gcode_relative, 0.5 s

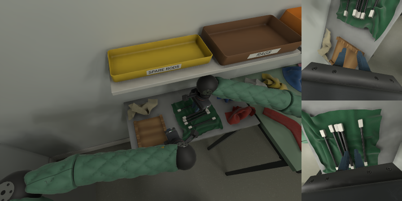R 736 -93 50, -1 0 -100, 98 21 -1, 17. L 615 87 74, 62 -5 -79, -78 -21 -59, 34. Base. Camera 417 211 748, 52 -9 -85, -21 -98 -3

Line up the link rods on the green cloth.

T1 G91 G1 X34.6 Y6.0 Z-3.9 A0.1 B-0.6 C-0.8 S16.6
